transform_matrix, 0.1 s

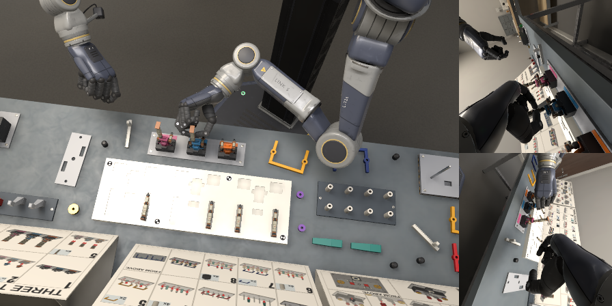R 506 -256 117, 58 9 -81, -11 99 3, 19, tips 16 23 107, 17 71 108, 6 44 74, -10 40 66, -21 39 60. L 437 -14 80, 80 47 -38, -52 85 -5, 0, tips 18 -35 106, 19 -54 108, 6 -44 66, -10 -42 59, -22 -40 53. Base. Camera 705 274 1006, -30 -19 -93, -60 80 2
right matrix: -0.809 -0.114 0.576 0.506 -0.078 0.993 0.087 -0.256 -0.582 0.026 -0.813 0.117; gripper: 0.019; thumb: 0.016 0.023 0.107; index: 0.017 0.071 0.108; middle: 0.006 0.044 0.074; ring: -0.010 0.040 0.066; little: -0.021 0.039 0.060
left matrix: -0.304 -0.524 0.796 0.437 -0.239 0.850 0.468 -0.014 -0.922 -0.048 -0.384 0.080; gripper: 0.000; thumb: 0.018 -0.035 0.106; index: 0.019 -0.054 0.108; middle: 0.006 -0.044 0.066; ring: -0.010 -0.042 0.059; little: -0.022 -0.040 0.053
base: 0.000 0.000 0.000

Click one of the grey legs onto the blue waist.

right matrix: -0.809 -0.114 0.576 0.505 -0.078 0.993 0.087 -0.256 -0.582 0.026 -0.813 0.117; thumb: 0.016 0.024 0.107; middle: 0.006 0.044 0.073; ring: -0.010 0.041 0.065
left matrix: -0.304 -0.524 0.796 0.437 -0.239 0.850 0.469 -0.014 -0.922 -0.048 -0.384 0.077; thumb: 0.019 -0.038 0.105; index: 0.020 -0.050 0.106; little: -0.021 -0.041 0.052
